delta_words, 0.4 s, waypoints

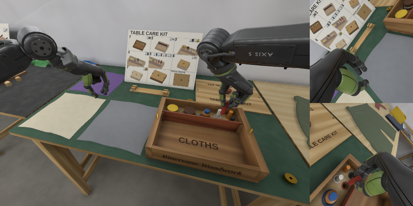R 256 292 363, 1 100 0, 100 -1 -6, 6, tips 15 35 124, 24 58 126, 6 54 125, -10 41 59, -21 40 53. L -209 284 416, 0 100 0, -62 0 -78, 18, tips 14 -31 124, 24 -64 126, 6 -63 125, -10 -40 66, -21 -40 59. Base. Camera 414, 0 63 78, 100 0 0

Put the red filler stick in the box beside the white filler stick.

R left 4 down 34 near 3 tipaway 0 close 6t501507498i499495498m500499499r500500500l501499501 L away 1 close 1t500500500i500500500m500500500r500501500l500500500 B500500500
